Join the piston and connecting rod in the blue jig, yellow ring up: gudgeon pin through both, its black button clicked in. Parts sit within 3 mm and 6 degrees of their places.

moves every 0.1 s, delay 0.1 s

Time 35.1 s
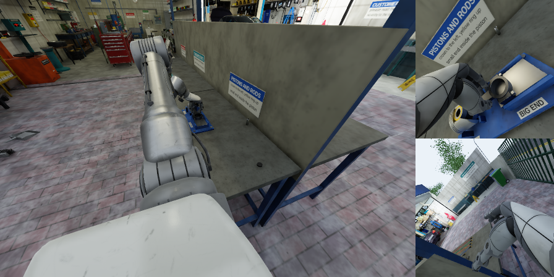C540 R620509275501522598599511496104t509490633i525612635m507613635r489613631e620543160 L478620453496599513406501465017t516467634i526434636m507435635r489453560e454522368 E571540

hold
Li500499500m500499500
L500495497t500500499i500499500m500499500
L500490497t500502500i500497500m500497500
L500480496t499507500i499493500m500493500r500501503
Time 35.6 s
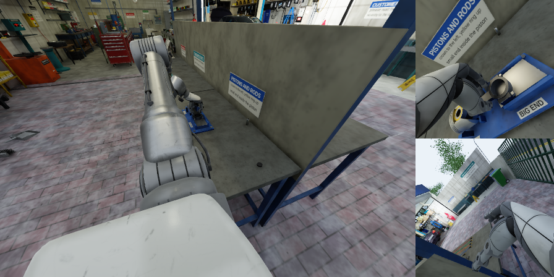C540 R620509275501522598599511496104t509490633i525612635m507613635r489613631e620543160 L478618453496599513406501465022t515470634i526431636m506432635r489453560e454521367 E571540

L500472495t499506500r500503506
L500469495t500502500r500503507
L501472495i500499499r500502507
L500478497
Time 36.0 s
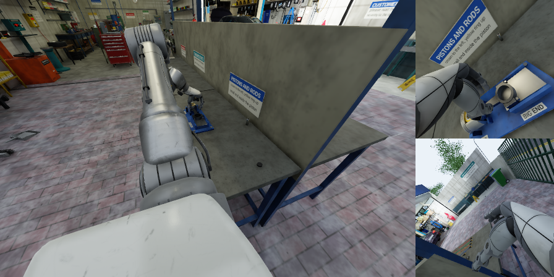C540 R620509275501522598599511496104t509490633i525612635m507613635r489613631e620543160 L479607452496599513406501465033t514474634i525425636m507426636r489457568e455513364 E571540

L500484498r500500503
L499492498
Lr500500501
hold
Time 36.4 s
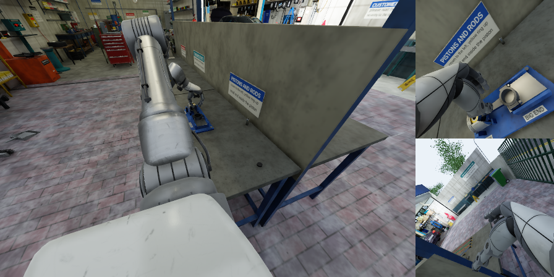C540 R620509275501522598599511496104t509490633i525612635m507613635r489613631e620543160 L479603451496599513406501465032t515474634i525425635m507426636r489457571e455511363 E571540

hold
Lt500501500i500498501m500500499
Lt499508502i499489503m499509494
Lt497521502i496476502m499521477
Lt495530500i494470499m500526458
Lt496527497i492476496m501516456
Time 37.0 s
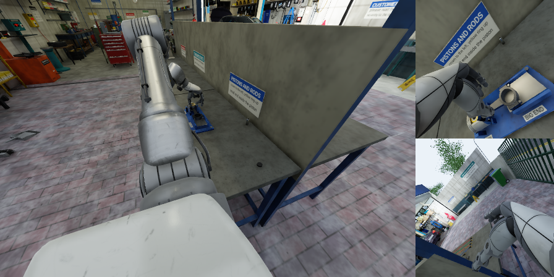C540 R620509275501522598599511496104t509490633i525612635m507613635r489613631e620543160 L479603451496599513406501465053t511494636i522401638m505448610r489457571e455511363 E571540

Lm501505475
Lt499507498m501501490
Lm500500495
hold
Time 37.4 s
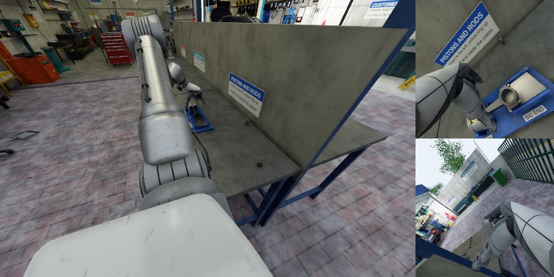C540 R620509275501522598599511496104t509490633i525612635m507613635r489613631e620543160 L479603451496599513406501465070t509510633i516393636m507454584r489457571e455511363 E571540

L504498498501501500500t501494501i500500499
L511498495502505500500t502491501i500504500
L524498490504511501500t502489500i500506499
L539499484507517501500t502490500i500504499
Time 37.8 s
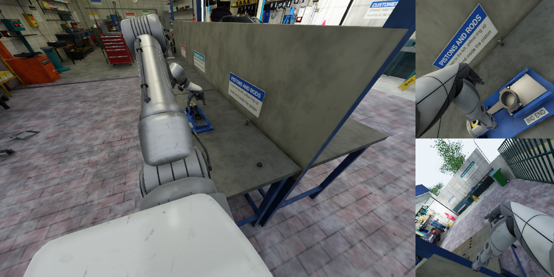C540 R620509275501522598599511496104t509490633i525612635m507613635r489613631e620543160 L484603450496599516404501472059t510501634i516399637m506453580r489457571e455510363 E571540

L550499481510522500500t502490500i500503498
L556499479511524499500t502490500i500504499
L557498478511525499500t502489500i500507499
L557498478511526498500t502489500i500510500
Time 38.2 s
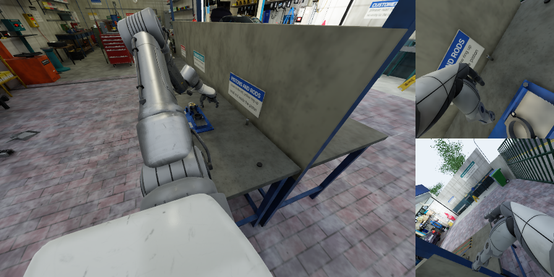C540 R620509275501522598599511496104t509490633i525612635m507613635r489613631e620543160 L506603443504595531400502505043t512488634i516406635m506453580r489457571e455509362 E571540

L557499479510526496500t502490500i500511500
L557500479509526495500t502491500i500511500
L556500480509525494500t501493500i500510500
L553501481509524493500t499503500i500502500
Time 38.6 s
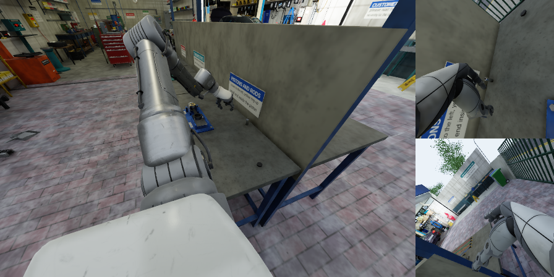C540 R620509275501522598599511496104t509490633i525612635m507613635r489613631e620543160 L528603436520590539408504538026t514478634i516418635m506453580r489457571e455513364 E571540

L549504485507522493500t500495499i501508499m500500498r500500499
L543509490505518495500t500501500i500502500m500499500r500500501
L535513496504513496500t500497500i499503500m500500501r500500501
L527514500503509496500t500496500i500504500m500500501r499500500
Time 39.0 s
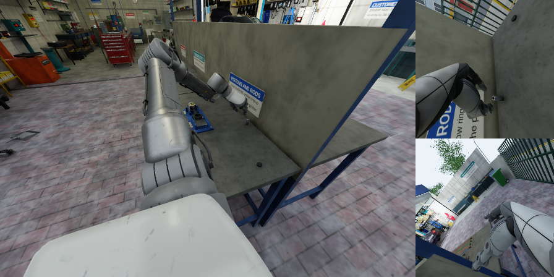C540 R620509275501522598599511496104t509490633i525612635m507613635r489613631e620543160 L551607431539583539424505565022t514476634i517423635m507453580r489457572e459530372 E571540

L518512501501505497500t501487497i501513497m500500497r500500497
L510508501501502499500t500499500i500501500m500499500r500500499
L503504500i499496501m500500501r500500501
L500501500t499506502r500500502
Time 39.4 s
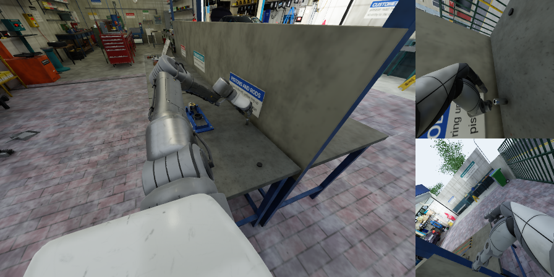C540 R620509275501522598599511496104t509490633i525612635m507613635r489613631e620543160 L556611431543582538427506569013t515470633i517429634m507453579r489457570e462537374 E571540

hold
hold
hold
L501502499
L503507501
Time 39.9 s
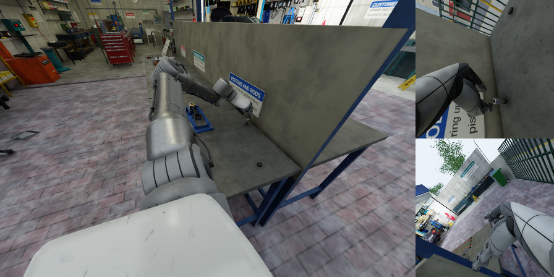C540 R620509275501522598599511496104t509490633i525612635m507613635r489613631e620543160 L556611432543582538427506568019t514474634i516425635m507453580r489457571e462539375 E571540

L506514504
L509520507
L510521507
L509517506500500500500t501497500i500502500
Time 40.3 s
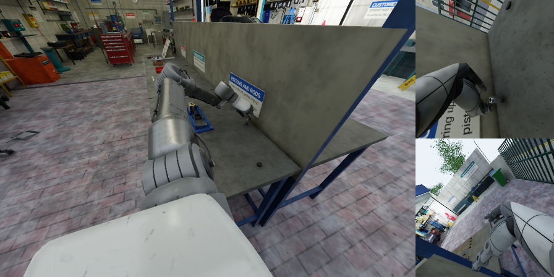C540 R620509275501522598599511496104t509490633i525612635m507613635r489613631e620543160 L560618434543582538428506569019t514474634i516425635m507453580r489457572e467548377 E571540

L505510503t501494500i500505500
L502505501t501494500
L500501500t501495500i500505500
Lt501496500i500505500
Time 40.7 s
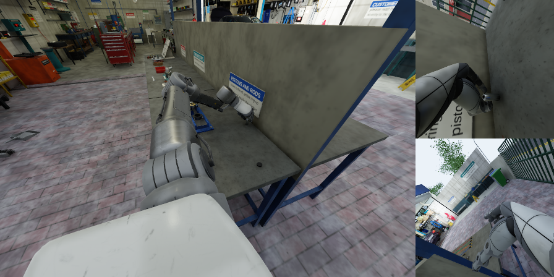C540 R620509275501522598599511496104t509490633i525612635m507613635r489613631e620543160 L562623436543582538428506569012t515469634i517428636m507453580r489457572e469552377 E571540

Lt501496500i500505500
Lt500496500i500506500
Lt501496500i500504500
Lt500493498i501507498r500500499
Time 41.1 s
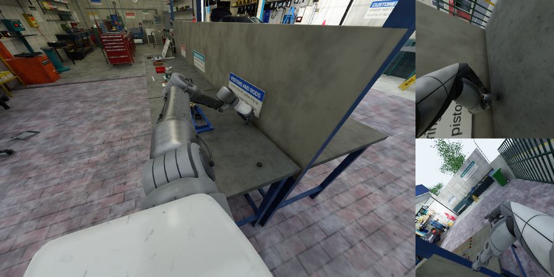C540 R620509275501522598599511496104t509490633i525612635m507613635r489613631e620543160 L562623436543582538427506569005t516465635i517434636m507453580r489457572e469552377 E571540

Lt502481493i504519492m500500497r500500497
Lt504470487i506530486
Lt504467485i506531485m500500496r500500497
Lt504467485i505531485m500500497r500500497
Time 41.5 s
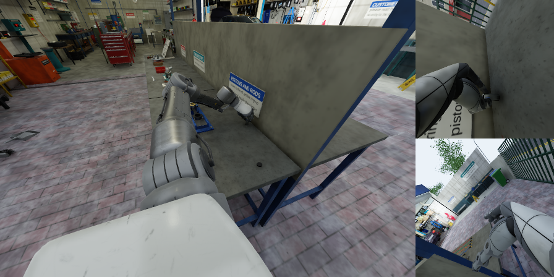C540 R620509275501522598599511496104t509490633i525612635m507613635r489613631e620543160 L562623436543582538427506569003t516463634i518436635m507453578r489457569e469552377 E571540

L499497499t504467485m500500497r500500497
L499491499t504468485m500500497r500500497
L499482499t504468485m500500497r500499497
L499468498t503468485m500500497r500499497
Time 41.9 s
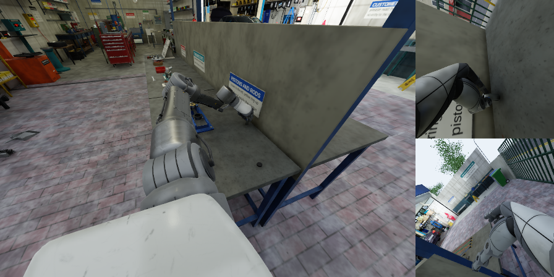C540 R620509275501522598599511496104t509490633i525612635m507613635r489613631e620543160 L562622436543582538427506569002t516462634i518436635m507453574r489457565e469551377 E571540

L497457499t503468485m500500497r500499497
L490454502500497499500t503468485m500500497
L482459504500494499500t504468485m500500497r500499498
L471469509500490500500t504468485m500499498
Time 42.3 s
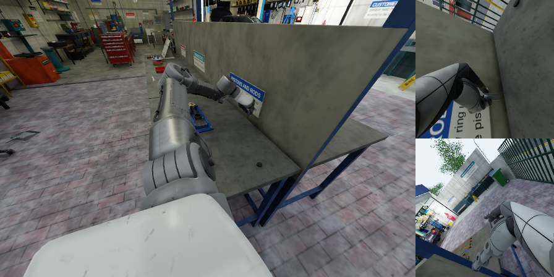C540 R620509275501522598599511496104t509490633i525612635m507613635r489613631e620543160 L560607437542582539426506567002t516462634i518435635m507453570r489455562e466542376 E571540

L461479513500486500500t504468485m500499498r500498499
L451488517500483500500t504468485
L444493519500481500500t504468485
L440496520500479500500t504468485
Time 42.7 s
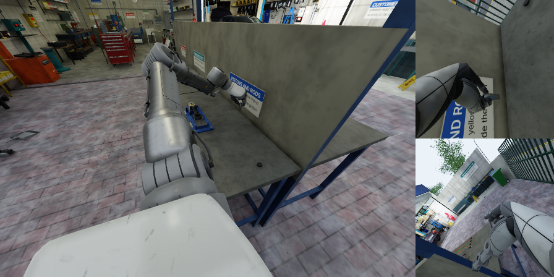C540 R620509275501522598599511497104t509490633i525612635m507613635r489613631e620543160 L545598443535582546415506552002t516462634i518435635m507452568r489453560e459527371 E571540

L439497521500478500500t504468485e489474486
L440497521500478501500t504468485e489482488
L440497522501478501500t504468485
L440498522501478501500t504469485
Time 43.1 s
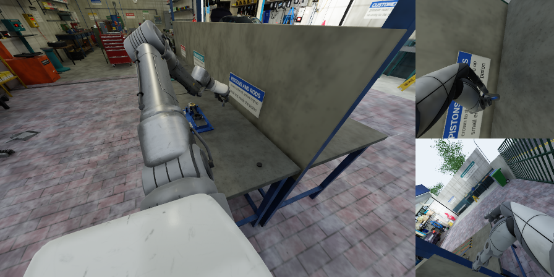C540 R620509275501522598599511497104t509490633i525612635m507613635r489613631e620543160 L517596454517582554402507520002t516462634i518435635m507452567r489453560e453513363 E571540

L440497522500478500500t504469485
L442497521500478500500t504469486
L442497522501478501500t504468486
L448500520501480501500t504468486
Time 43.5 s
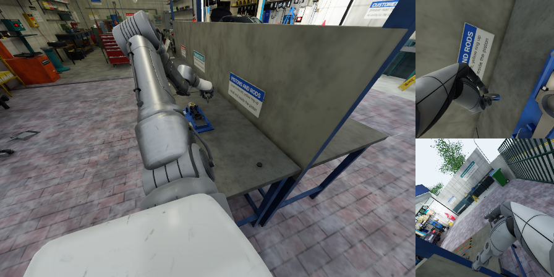C540 R620509275501522598599511497104t509490633i525612635m507613635r489613631e620543160 L491596464500582557401507489003t516462634i518436635m507452567r489453560e451510361 E571540

L454503518500483501500t504468486
L465507513500487501500t504468486
L476509509501491501500t504468486
L488508505501495500500t504468486
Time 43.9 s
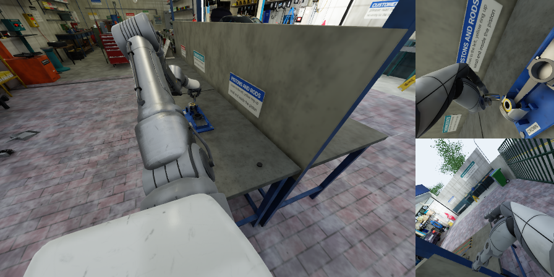C540 R620509275501522598599511497104t509490633i525612635m507613635r489613631e620543160 L474597470487582555405506469003t516462634i518436635m507452567r489453560e451511361 E571540

L496506502t504468486
L499503499t504468486
Lt504468486
Lt504468486
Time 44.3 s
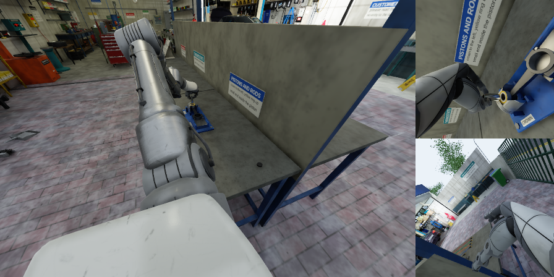C540 R620509275501522598599511496104t509490633i525612635m507613635r489613631e620543160 L470601472485582555407506465003t516462634i518436635m507452567r489453560e450513363 E571540

Lt504468486
Lt504468486
L500501499t504468486
L500503498501500499500t504468486
L499506498502500499500t504468486
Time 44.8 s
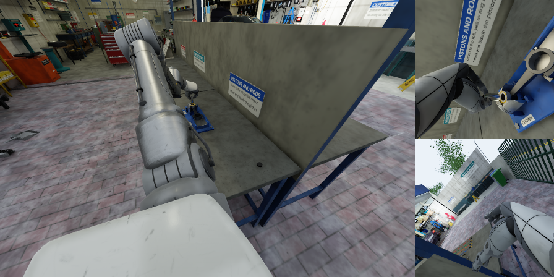C540 R620509275501522598599511496104t509490633i525612635m507613635r489613631e620543160 L471601472485582555407506465003t516462634i518436635m507452567r489453560e450514363 E571540

L499508497502500499500t505468486
L499508498t505468486
L500506498t505468486
L499507499t505468486
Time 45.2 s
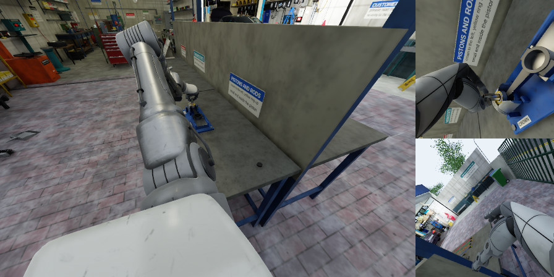C540 R620509275501522598599511496104t509490633i525612635m507613635r489613631e620543160 L471605472486581557407508465003t516462634i518436635m507452567r489453560e451516364 E571540

L499508498t505468486
L499509499t505468486
L500508499t505468486
L500506499t505468485
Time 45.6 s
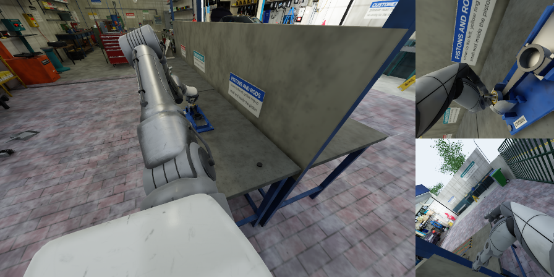C540 R620509275501522598599511496104t509490633i525612635m507613635r489613631e620543160 L470609472486581557407508465003t516462634i518436635m507452567r489453560e451518365 E571540

L500504498t505468485
Lt505468486
Lt505468486
Lt505468486
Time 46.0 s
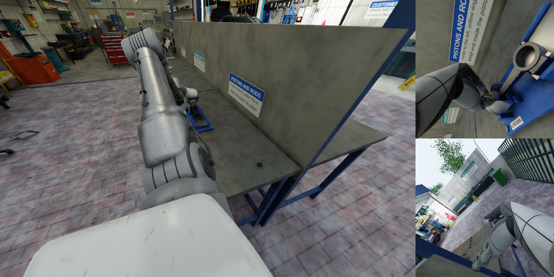C540 R620509275501522598599511496104t509490633i525612635m507613635r489613631e620543160 L471611472486581557407508465003t516462634i518436635m507452567r489453560e452519365 E571540

Lt505468486
L499499499t504475490i504525489
Lt501491497i501509497
L499500498t500501500i501500500
